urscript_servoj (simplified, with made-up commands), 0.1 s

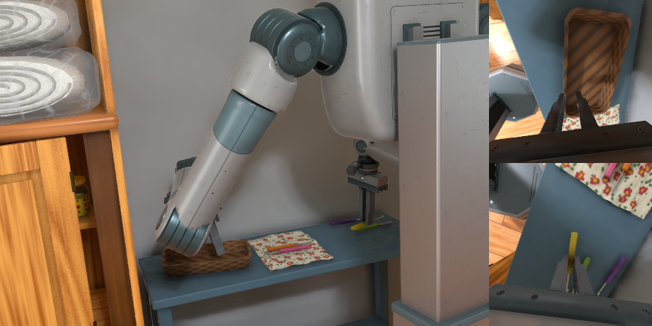R joints 8 19 -12 105 18 -103 100, 503 -290 59, 10 -2 -100, 99 11 10, 13. L joints 18 28 -27 99 44 -88 107, 551 214 78, 11 -27 -95, 97 -18 17, 26. Torso joints 928. Base. Camera -785 769 650, 87 -43 -22, -46 -89 -8
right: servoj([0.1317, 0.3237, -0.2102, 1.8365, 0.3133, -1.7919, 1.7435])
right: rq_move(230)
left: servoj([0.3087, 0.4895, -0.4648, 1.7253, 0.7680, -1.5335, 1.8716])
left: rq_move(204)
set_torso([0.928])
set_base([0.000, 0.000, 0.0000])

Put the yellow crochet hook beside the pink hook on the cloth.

right: servoj([0.1628, 0.2067, -0.2906, 1.8269, 0.1961, -1.8246, 1.8744])
right: rq_move(255)
